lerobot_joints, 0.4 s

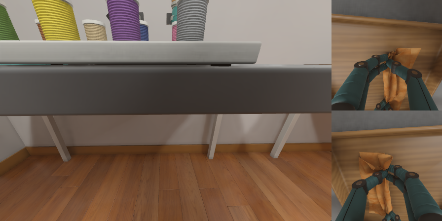R joints 136 35 -78 49 -84 95 42, 677 -47 33, 7 0 -100, -100 -3 -7, 0, tips 0 -7 145, 12 6 148, -12 4 147. L joints 133 48 -77 61 -83 96 46, 669 120 33, 6 -1 -100, 100 4 6, 0, tips 0 7 145, 12 -5 147, -12 -5 146. Torso joints 242. Base. Head 0 23. Camera 176 0 2, 92 0 -39, 0 -100 0
{"right_j1.pos": 135.8, "right_j2.pos": 35.1, "right_j3.pos": -78.4, "right_j4.pos": 49.1, "right_j5.pos": -84.1, "right_j6.pos": 95.3, "right_j7.pos": 42.1, "right_grip.pos": 0, "right_thumb_x.pos": 0.0, "right_thumb_y.pos": -6.7, "right_thumb_z.pos": 145.0, "right_index_x.pos": 11.5, "right_index_y.pos": 5.7, "right_index_z.pos": 147.8, "right_middle_x.pos": -11.5, "right_middle_y.pos": 3.5, "right_middle_z.pos": 146.7, "left_j1.pos": 133.1, "left_j2.pos": 47.5, "left_j3.pos": -77.3, "left_j4.pos": 61.1, "left_j5.pos": -83.4, "left_j6.pos": 95.8, "left_j7.pos": 45.6, "left_grip.pos": 0, "left_thumb_x.pos": 0.0, "left_thumb_y.pos": 6.7, "left_thumb_z.pos": 144.7, "left_index_x.pos": 11.5, "left_index_y.pos": -4.7, "left_index_z.pos": 146.7, "left_middle_x.pos": -11.5, "left_middle_y.pos": -4.7, "left_middle_z.pos": 146.5, "t1.pos": 241.9, "forward.pos": 0.0, "left.pos": 0.0, "turn_left.pos": 0.0, "pan.pos": 0.1, "tilt.pos": 22.9}

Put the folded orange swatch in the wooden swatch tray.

{"right_j1.pos": 136.2, "right_j2.pos": 37.3, "right_j3.pos": -77.9, "right_j4.pos": 54.1, "right_j5.pos": -83.6, "right_j6.pos": 96.1, "right_j7.pos": 45.1, "right_grip.pos": 0, "right_thumb_x.pos": 0.0, "right_thumb_y.pos": 14.1, "right_thumb_z.pos": 133.6, "right_index_x.pos": 11.5, "right_index_y.pos": -13.1, "right_index_z.pos": 138.2, "right_middle_x.pos": -11.5, "right_middle_y.pos": -13.0, "right_middle_z.pos": 138.0, "left_j1.pos": 133.6, "left_j2.pos": 49.4, "left_j3.pos": -76.9, "left_j4.pos": 65.2, "left_j5.pos": -83.1, "left_j6.pos": 96.3, "left_j7.pos": 48.0, "left_grip.pos": 0, "left_thumb_x.pos": 0.0, "left_thumb_y.pos": -12.8, "left_thumb_z.pos": 133.2, "left_index_x.pos": 11.5, "left_index_y.pos": 12.4, "left_index_z.pos": 138.0, "left_middle_x.pos": -11.5, "left_middle_y.pos": 12.0, "left_middle_z.pos": 138.0, "t1.pos": 241.9, "forward.pos": 0.0, "left.pos": 0.0, "turn_left.pos": 0.0, "pan.pos": 0.1, "tilt.pos": 22.9}
